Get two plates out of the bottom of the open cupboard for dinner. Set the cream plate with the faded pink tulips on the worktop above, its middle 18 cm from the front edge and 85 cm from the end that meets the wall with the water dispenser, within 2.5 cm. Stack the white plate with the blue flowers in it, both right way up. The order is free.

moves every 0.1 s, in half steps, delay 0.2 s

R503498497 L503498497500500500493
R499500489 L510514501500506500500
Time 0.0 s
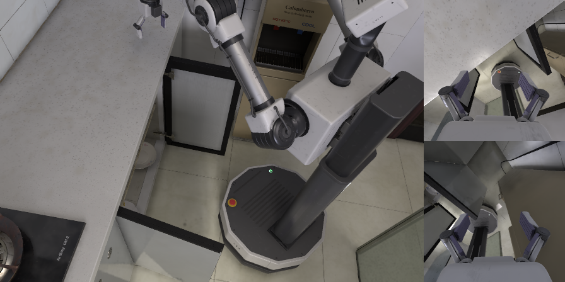C554 R548704591500600500575500567096e599627533 L456690508500600500575500567096e508623449

R497502473 L522538508500514500486
R492506454497500500500 L534564513501520498500
R491510437494500500500 L542580513501526498493
R493512425496500499500 L547590509501530498500
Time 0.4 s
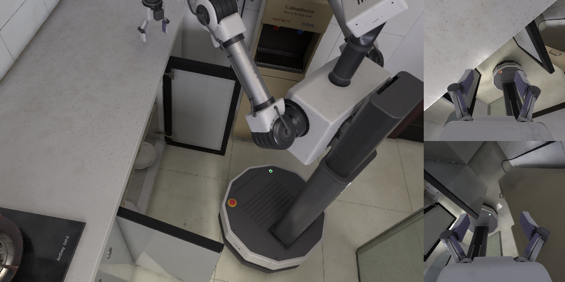C554 R547705586500600499575500567096e598624530 L459697510501600500580500560082e510624451

R497516421496500499500 L547594507501530498494
R506518420496502499500 L547596501501530498500
R516520421497502497500 L545598497503530500493
R530520428498502499500 L543598493504530501500
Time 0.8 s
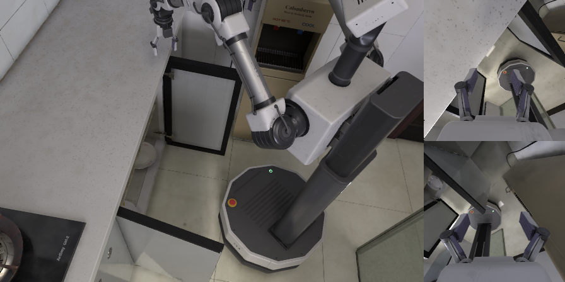C554 R546708570501600497575502566096e595619520 L469717511502600500591498541069e513627456

R547522437498504499500 L542598488504530501494
R562522450500504497500 L537600487506530502500
R571520464501504498500 L532600488506530505493
R576516473 L526604488508530507500
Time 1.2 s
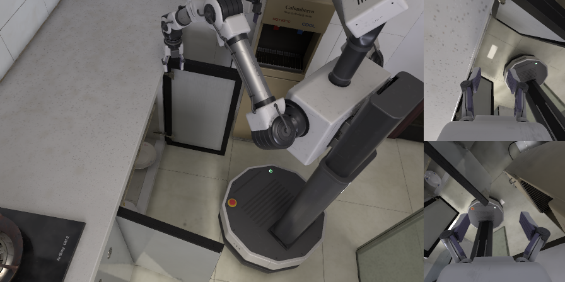C554 R555713557502600497577500564096e597612511 L477739510501600502598499520055e515632462

R579514479503500500500 L522604487508528509493
R579514479 L515606489511528512500
R579512479503498500500 L508606494511528515494
R575512475 L497604500513526519500
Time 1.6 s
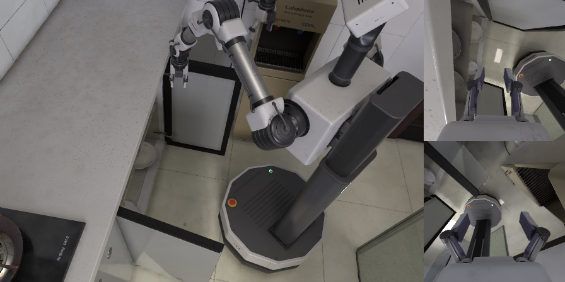C554 R571717552502600498577500564096e605606510 L481761508496600508600504499040e513643468

R569512472503496500500 L488604505516526522493
R558510473502494501500 L479598509516524524500
R540504479 L472592510516520527496
R525502487 L467586511516518530500
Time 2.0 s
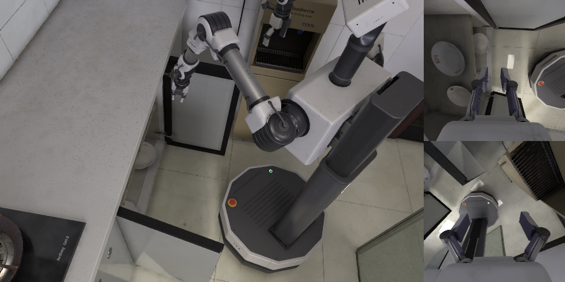C554 R585720547500600500575500566096e616601511 L479783509484597519596519481027e509659472

L464578508515516534500
R503500497 L458572506514514536500
L458568503514512536500
L457564497511510536500
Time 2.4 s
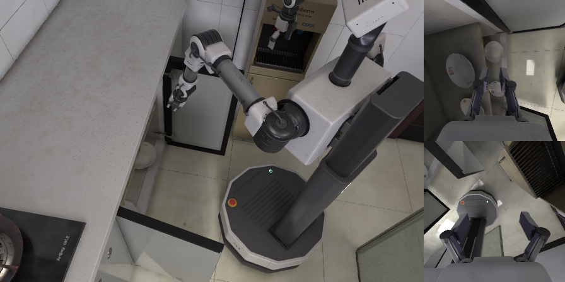C554 R588720545500600500575500566096e618601511 L472801511467589531586542473022e506678473

L457558492510508538500
L458554485508506539500
L460546479506504539500
L464540474505502536500
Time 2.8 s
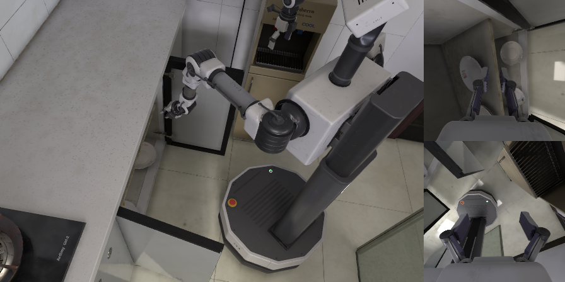C554 R588720545501600500575500566096e618601511 L463814509448575539571564470022e503697470

L468534473504500532500
L475524473501500527500
L483514480501500520500
L491506489502500513500
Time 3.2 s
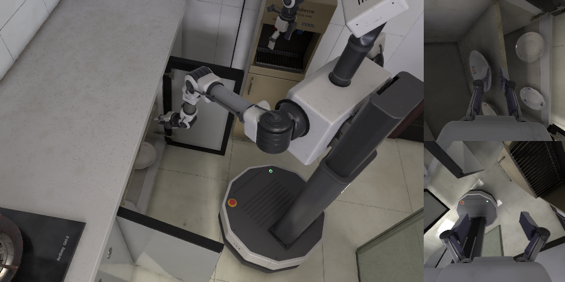C554 R588720545501600500575500566096e618601511 L457822504433561541554579470022e504712466

L497502495
hold
hold
hold
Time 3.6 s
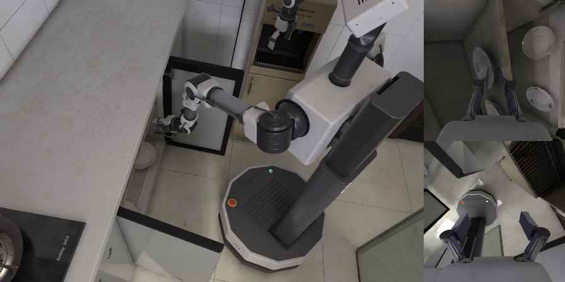C554 R588720545501600500575500566096e618601511 L455823503429557542549582471022e504715464

hold
hold
R503496497 L501496498
hold
hold
L500498500
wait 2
R501502498 L501500498
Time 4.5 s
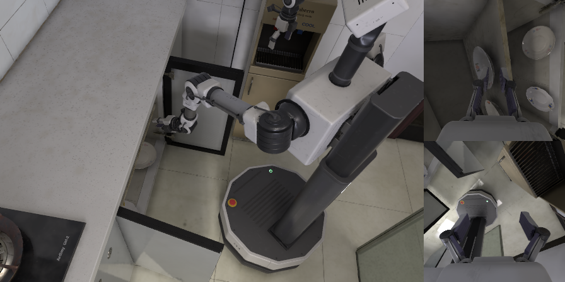C554 R588720545501600500575500566096e618600511 L455823503429557542549582471022e504715465

R501506498e498510506 L501504498e500510500
R501512498e499518504 L501512498e500516500
R501518498e499524504 L501518498e500522500
R501524498e497530503 L501524498e500528500
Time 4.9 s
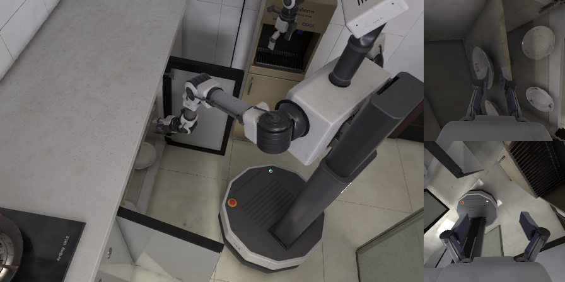C554 R588721545501600500575500566096e618602511 L455824503429557542549582471022e504716465

R501532498e496536505 L500530500e500536500
R501540498e496542505 L500538500e501544498
R501544498e495546506 L501544498e501550498
R501550498e492550509 L501550498e501556496
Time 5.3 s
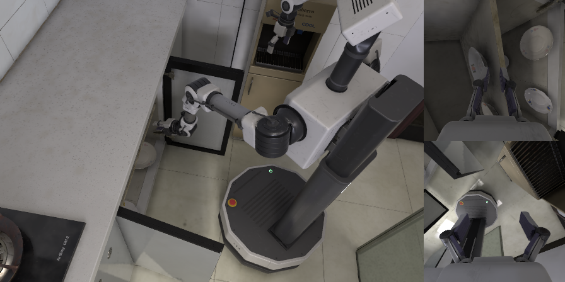C554 R588728545501600500575500566096e618609512 L455831503429557542549582471022e504723464

R500550497e492550509 L501550498e501556496
R500546497e495548506 L498544499e500550497
R501540498e499546504 L500540497e500544500
R501542498e499546504 L501540498e501546498
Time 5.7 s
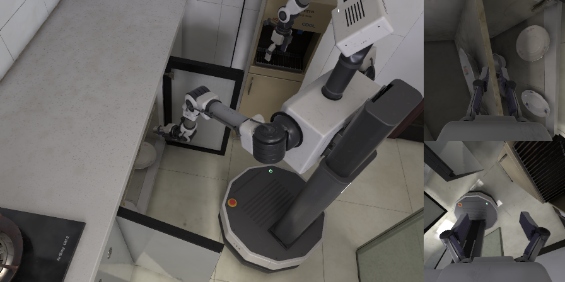C554 R588739545501600500575500566096e617619512 L455842503429557542549582471022e504734464

R501542498e498546506 L501542498e501548498
R501540498e499544504 L500538500e500544500
R501540498e499544504 L500538500e500544500
R501538498e499544502 L500538500e500544500
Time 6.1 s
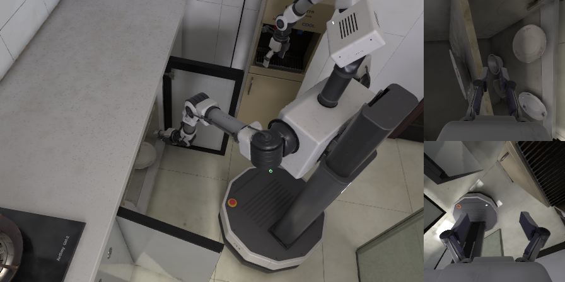C554 R588748545501600500575500566096e617627512 L455851503429557542549582471022e504743464

R501542498e497546503 L501542498e501546498
R501540498e497546503 L501540498e500544500
R501542498e496546505 L501542498e501548498
R501540498e496546505 L500540500e501546498
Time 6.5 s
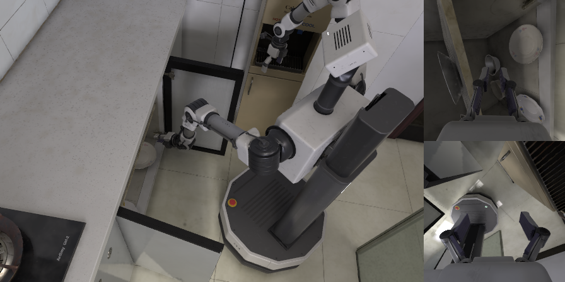C554 R588757545501600500575500566096e617637512 L455859503429557542549582471022e504752464

R501540498e496544505 L500540500e501544498
R501540498e497544503 L501540498e500544500
R501540498e497546503 L501540498e500544500
R500540497e499546502 L500538500e500544500
